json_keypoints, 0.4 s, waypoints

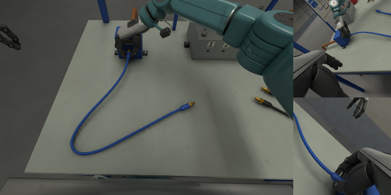R 579 80 55, -3 12 -99, -1 99 12, 12, tips 16 33 124, 24 60 126, 6 60 124. L 450 421 165, 0 0 -100, -65 76 0, 96, tips 15 12 123, 21 -104 125, 4 -107 125. Base. Head 1 59. Camera 167 2 420, 52 1 -86, 2 -100 0
{"right": {"points": [583.0, 65.0, 174.2, 579.5, 63.8, 53.2, 579.2, 95.2, 57.1], "thumb": [16.4, 33.4, 123.9], "index": [24.2, 60.4, 125.6], "middle": [6.4, 59.8, 124.2]}, "left": {"points": [449.3, 420.4, 285.3, 412.1, 464.8, 165.3, 487.0, 376.3, 165.4], "thumb": [15.3, 12.3, 123.0], "index": [21.3, -103.7, 124.9], "middle": [3.9, -106.8, 124.7]}, "base": [0.0, 0.0, 0.000], "head": [0.020, 1.030]}

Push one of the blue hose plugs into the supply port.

{"right": {"points": [584.4, 64.4, 174.3, 581.0, 68.9, 54.0, 580.9, 88.8, 56.4], "thumb": [17.5, 56.6, 114.9], "index": [21.2, 47.5, 120.7], "middle": [5.2, 49.8, 120.2]}, "left": {"points": [449.8, 420.3, 285.1, 412.6, 464.7, 165.1, 487.5, 376.1, 165.1], "thumb": [15.2, 12.0, 123.1], "index": [21.4, -105.5, 124.3], "middle": [3.8, -106.6, 124.7]}, "base": [-0.1, 0.1, 0.000], "head": [0.019, 1.029]}
